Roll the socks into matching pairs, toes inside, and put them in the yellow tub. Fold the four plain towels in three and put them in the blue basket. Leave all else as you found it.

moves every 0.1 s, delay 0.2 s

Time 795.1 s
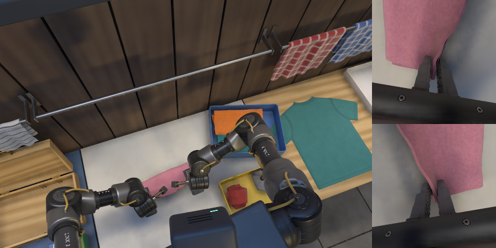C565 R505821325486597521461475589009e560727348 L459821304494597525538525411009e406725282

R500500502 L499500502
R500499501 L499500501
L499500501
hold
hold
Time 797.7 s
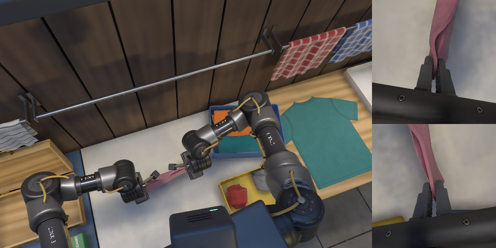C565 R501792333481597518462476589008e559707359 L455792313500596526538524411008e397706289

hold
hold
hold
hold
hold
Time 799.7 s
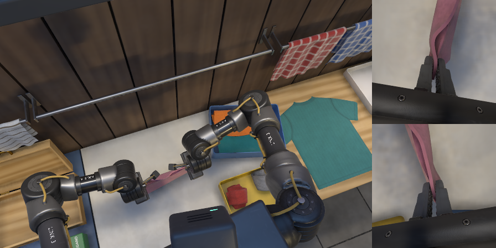C565 R501792333481597518462476589008e559707359 L455792313500596526538524411008e397706289

R499486513499497500500 L500487510
R499479521499496500500 L501479516499497499500e504472514
R499474526499496500500 L502473520499496499500e506463518
R498469530499496499500 L502468524499496499500
R498467532499495499500 L502467524499495498500e505466512
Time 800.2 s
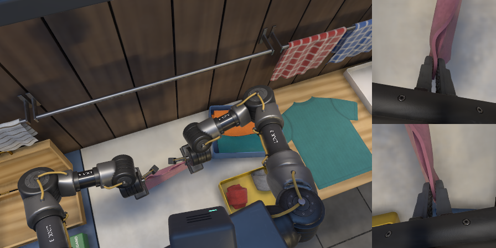C565 R501786339481597517458477588008e562703361 L455787317501597526541523412008e397701291

R497468531499495499500 L501468523500495498500e506461512
R497470529499495500500 L501470522500496498500
R498475523499496500500 L501476518499497499500
R499482517e503479503 L501482514499497499500
R499490510e499484502 L501489508
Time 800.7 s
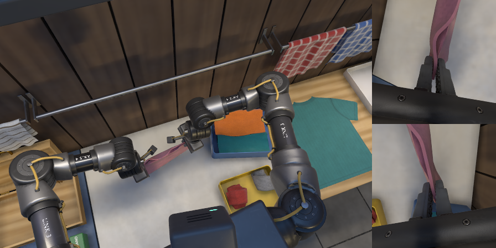C565 R500770355480597513451479584008e569687365 L456770330502597525549521415008e400681298

R499496504500499500500
hold
hold
hold
R501500500 B500500498
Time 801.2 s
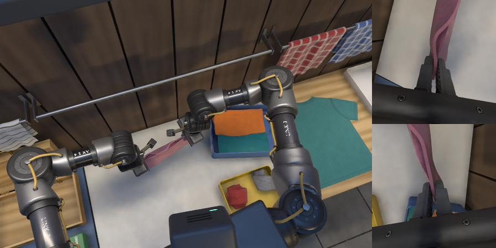C565 R499767358480597512450479584008e569683365 L456767332502597525550520416008e401679299

B500500491
B500500478
B500500464
R503500500 B500500452
R503500500500500500500 B500500443
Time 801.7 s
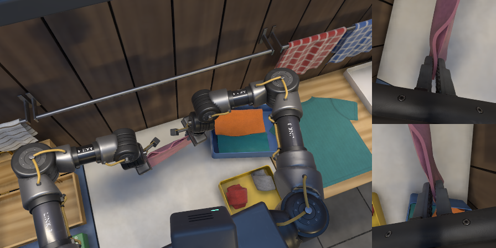C565 R507767358481597514455479587008e577683361 L462768335503597524545520413008e405679305

L502500500 B500500436
R501499500 L501500500 B500500430
B500500427
B500500427
R500500499 B500500427
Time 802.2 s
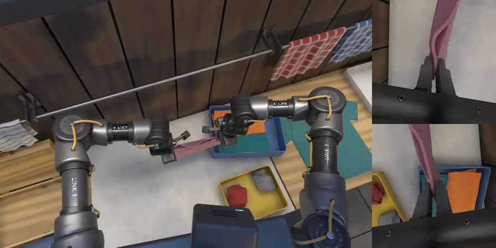C565 R537767357485597517475479595008e602683347 L488768344509597523525520405008e423679325

B500500431
B500500438
B500500446
R498499500 B500500455
B500500468
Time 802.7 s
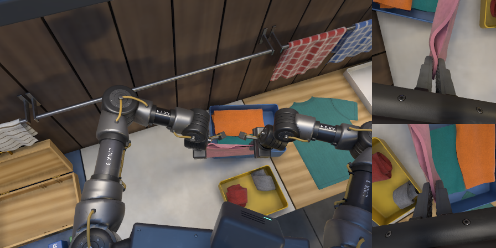C565 R570767346489597521500479598008e631683319 L519768346514597520499520402008e452679346

L498499500 B500500480
R498500501
hold
L498500500
hold
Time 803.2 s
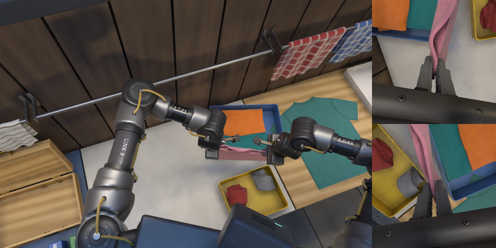C565 R579767341491597522509479597008e639683306 L529767346516597519491520403008e465679352

hold
hold
hold
hold
R502494508500500499500 L502494507500499500500
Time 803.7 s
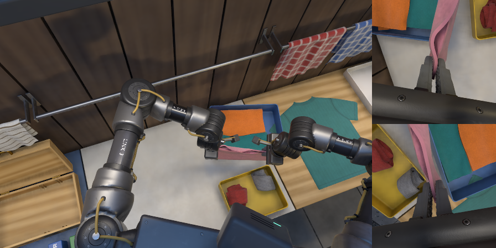C565 R579767341491597522509479597008e639683306 L529767346516597519491520403008e464679352

R505488518501499499500 L505488515501499500500
R509480529501498498500 L509480524501498500500
R512476535501497498500 L512476529501497500500
R514472540501497497500 L513472534502496500500
R514472541502497497500 L513471535502496500500
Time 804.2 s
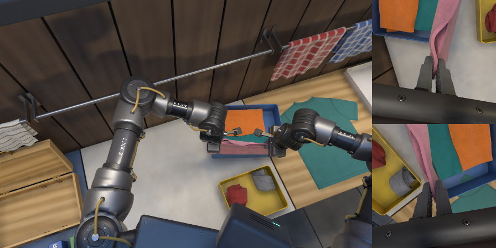C565 R582760351493597522506478597008e638678308 L532761354515597520494521402008e466674352

R514470543502497497500 L513470536502496500500
R514471542502497497500 L514471536502496500500
R513471541502498497500e484478510 L513472534502496500500
R513473539502498496500e482478510 L512473533502496500500
R511478532502498497500 L510477527502497500500
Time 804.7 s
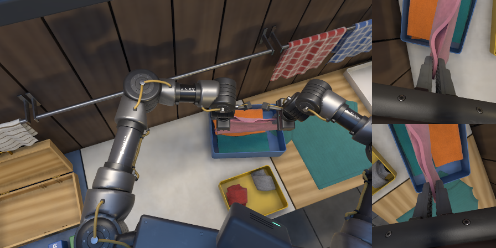C565 R589748370496597524500476597008e634670311 L538748370514596524500524403008e470667351

R507483524501498498500 L507483520502498500500
R504490513 L504490511
R502496505 L502496504
R501499500501500499500
hold
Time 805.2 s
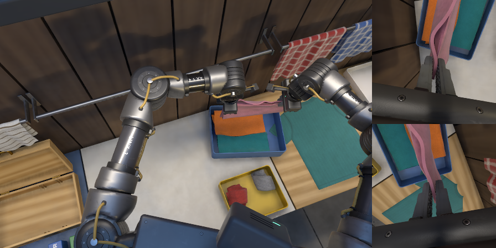C565 R593739382498597525497475597008e626663315 L542739380513596526504526403008e476661349

hold
R500501500
R500504500e500503500 L499504500e500500500
R500510500e500509500 L499510500e500506499
R500516500e500516500 L500516500e501515500
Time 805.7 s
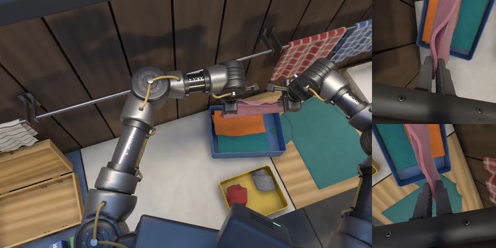C565 R593739382499597526496474597008e626663315 L542739380513596526504526404008e476661349

R500521500e501521500 L501521500e501521500
R500523500e501522500 L500523501e500522500
R500526499e500524500 L499526500e500524500
R500526500e500525500 L500525499e500525500
R500524500e500524500 L500523499e500524500
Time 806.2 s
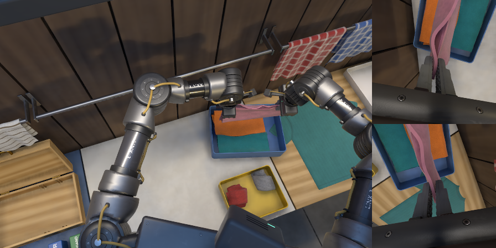C565 R593749382499597526496474597008e626671315 L542749381513596526504526403008e476668349

R499522500e500523500 L500522500e500523500
R500522500e500523500 L500522500e500523500
R500522500e500523500 L500523500e500523500
R500523500e501523500 L500523500e500523500
R500519500e501519500 L500519500e500519499
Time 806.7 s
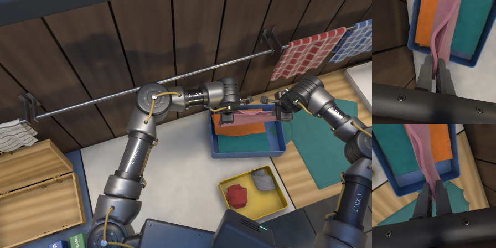C565 R593762382499597526496474597008e626685315 L542762380513596526504526404008e476682349

R500520499e501520500 L499519499e500520500
R500518499e500519500 L499518499e500519500
R500519500e500520500 L499519500e500520500
R500520500e500521500 L500520500e500521500
R500520500e500521500 L500521500e501521500
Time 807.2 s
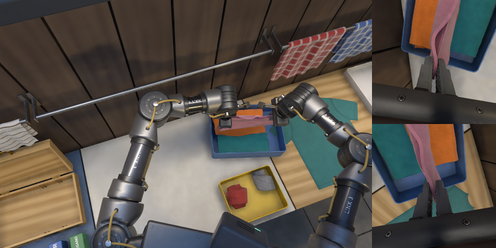C565 R593771382499597526496474597008e626693315 L542771380513596526504526404008e476690349

R500521500e500521500 L500521500e501521500
R500520500e500520500 L500520500e500520500
R500517499e500518500 L500516500e500518500
R500511500e500513499 L500511500e500513499
hold
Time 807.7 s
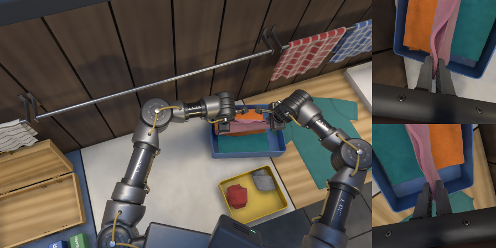C565 R593782382499597526496474597008e626704315 L542782380513596526504526403008e476701349

hold
hold
hold
hold
hold
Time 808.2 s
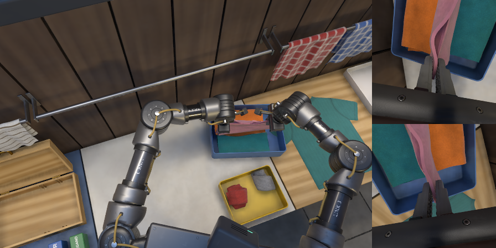C565 R593783382499597526496474597008e626707315 L542783380513596526504526404008e476704349

hold
hold
hold
hold
hold
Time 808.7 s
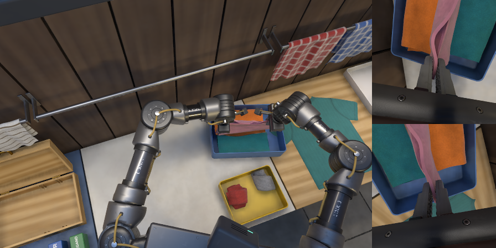C565 R593784382499597526496474597008e626707315 L542784380513596526504526404008e476704349

R499501509502499500500 L499500509502499500500
R499501519505499500500 L498500520505499501500
R498502531508500500500 L498500531508499501500
R498503538509500500500 L498501538509500501500
R498504539510500500500 L497501539510500501500
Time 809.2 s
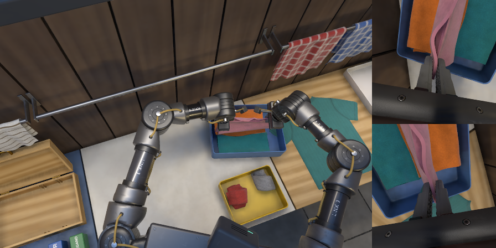C565 R592784387499595530496470595008e625708316 L542784385512595530504530405008e477704349

R498504537510500500500 L497501537510500501500
R499504533510500500500 L498502533509499501500
R499505530509500500500 L498503530509499501500
R499507524507500500500 L499506524507500501500
R499507519506500500500 L499507518506500500500
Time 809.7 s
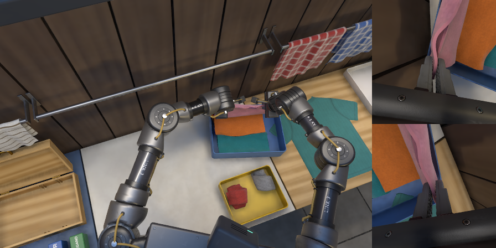C565 R591786407498589545496455589008e616713320 L541785405510589545504545411008e481707348

R499506511 L499508510
R500507504 L499507504
R501506501 L500506501
R500506499501500500500 L501506499
R500506491 L501507491
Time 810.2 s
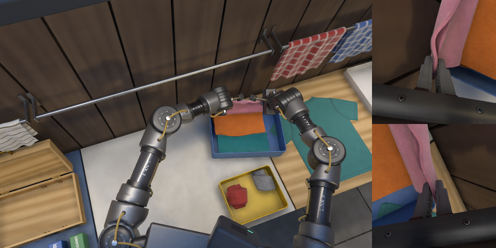C565 R591790412498587549496451587008e613717321 L541788410510586550504550413008e482711348

R501508482 L500508482e495498502
R502510476499500500500 L500509476499500500500
R502512474496500500500 L501511474497500500500
R501514474494500500500 L501514473494500500500
R501514476493500500500 L501515476493500500500
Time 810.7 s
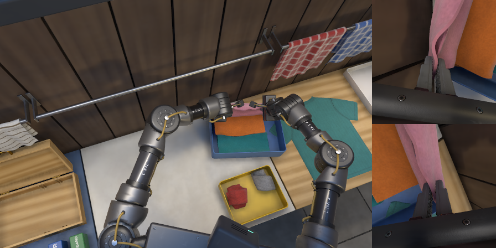C565 R591794405498587549496451587008e620718319 L541792403510587549504549413008e481711348

R501510484 L500510484495500500500
hold
L500500498
hold
hold
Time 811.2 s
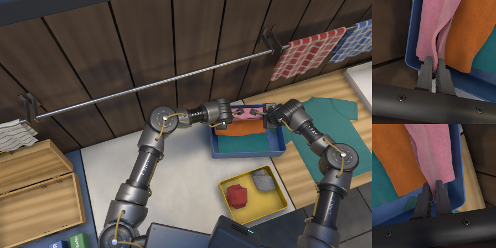C565 R592798397498590543496457590008e624720317 L541797395510590543504543410007e480713349

hold
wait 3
R500504496498500500500 L500503495498500500500
R500508492496500500500 L500508490497500500500
R500512489495500499500 L500512485495500500500
R500514488494500499500e496501501 L500514484494500500500
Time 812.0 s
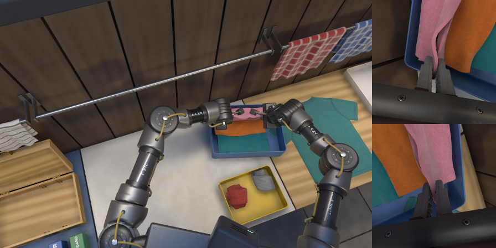C565 R592799397498591542496458591008e624720317 L541797394510590542504542409007e480714349

R500515487493500500500 L501515485493500499500
R500514488492500500500 L501515488492500499500
R501514490492500500500 L500514490492500499500
R501512492493500499500 L500512492493500500500
R500506495 L500507495496500500500
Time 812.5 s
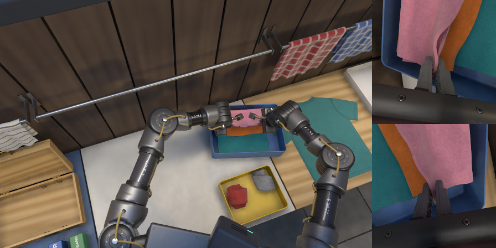C565 R592806391498595532496468595008e622722318 L542804387511594532504532405007e479718349

R500502497498500500500
hold
hold
hold
hold
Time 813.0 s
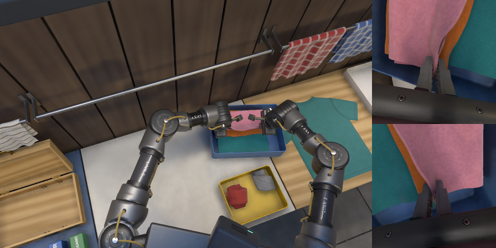C565 R592809389498597526496474597008e619723319 L542807385511596526504526404007e480720349

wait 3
R501500499499500500503 L500500499499500500504
R501500498499500500510 L500500498498500500511
R500500497498500499500 L500500497498500500500
R500500496497500499513 L500500496498500500518
R500500495497500500500 L500500495497500500500
R500500494497500500512 L500500494496500500512
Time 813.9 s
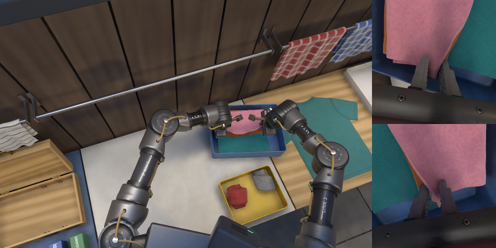C565 R592809388499597524496476597024e619723319 L542807384511596525504524403025e480720349

R500499493496500500500 L500500493495500500500
R500499492494500500513 L501499491494500500513
R500498490493500499500 L500498490493500499500
R500498489492500499507 L500497489492500499508
R500497490493500500500 L500497491493500500500
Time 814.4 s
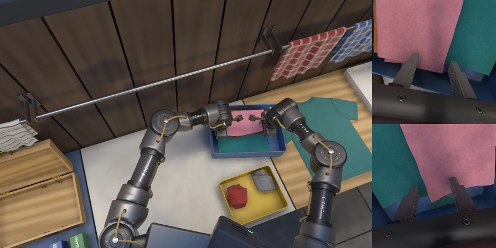C565 R593809384499599516496483599051e617722320 L542807381511598517505516401050e480721348

R500498492494500500500e491494503 L501498492495500500500
L501499495497500500500
R500499498
hold
hold
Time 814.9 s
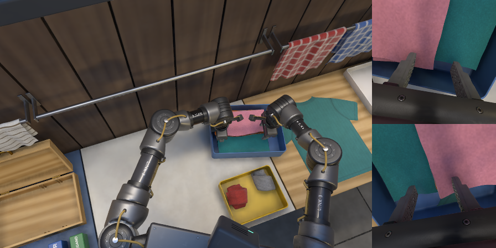C565 R593808381500600507496493600058e613720321 L542806377512599508505507400058e481720348

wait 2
R500495499500500500505 L500494499501500500504
R500489498501500500500 L499488498
R500482497502500500500 L499482497502500500500
R501479496503500500500e516484495 L500479496503500500500
R500477496504500500500e517481493 L501477497504500500500e495482502
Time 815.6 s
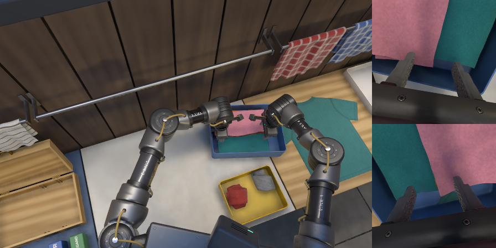C565 R593804380500600509496491600063e615718321 L542802377512599509505509400062e480718349

R501475496505500500506 L500477498505500500506e495480501
R500472496506500501500 L500475499506500500500
R500473496507500501500 L500476498507500501500
R500476496506500501500e516484490 L500479499506500501500e500480498
R500482497505500500500 L500484500505500500500e500483498
